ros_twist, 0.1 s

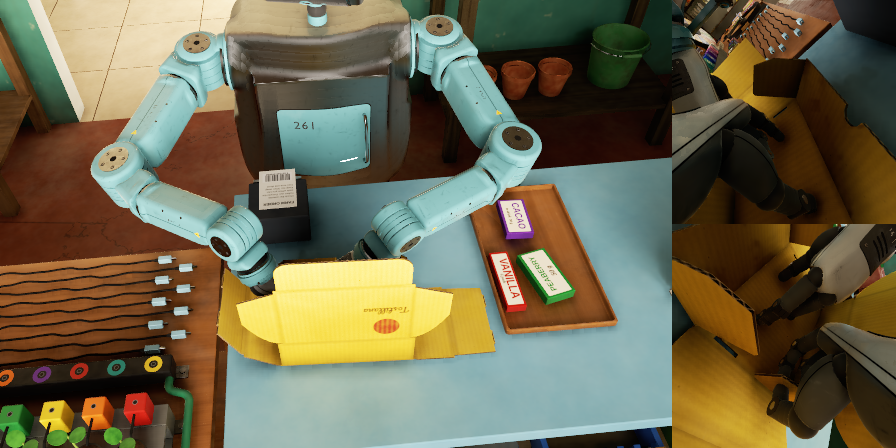R 604 -102 886, 28 -24 -93, 19 96 -20, 0, tips 17 35 106, 21 50 106, 7 46 61. L 539 -2 876, 1 0 -100, -12 99 0, 50, tips 14 -3 124, 15 -92 125, 6 -43 74. Base. Camera 1199 -13 1796, -68 2 -73, 7 100 -4

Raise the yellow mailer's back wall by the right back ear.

right_twist: {linear: {x: -0.001, y: -0.001, z: -0.020}, angular: {x: 0.00, y: 0.00, z: 0.00}}
right_gripper: {position: 0.000}
right_thumb: {thumb_x: 0.000, thumb_y: 0.000, thumb_z: 0.000}
right_index: {index_x: 0.000, index_y: 0.000, index_z: 0.000}
right_middle: {middle_x: 0.000, middle_y: 0.000, middle_z: 0.000}
left_twist: {linear: {x: 0.003, y: 0.001, z: 0.064}, angular: {x: 0.00, y: 0.00, z: 0.00}}
left_gripper: {position: 0.031}
left_thumb: {thumb_x: 0.000, thumb_y: 0.000, thumb_z: 0.000}
left_index: {index_x: 0.000, index_y: 0.000, index_z: 0.000}
left_middle: {middle_x: 0.000, middle_y: 0.000, middle_z: 0.000}
cmd_vel: {linear: {x: 0.000, y: 0.000}, angular: {z: 0.00}}
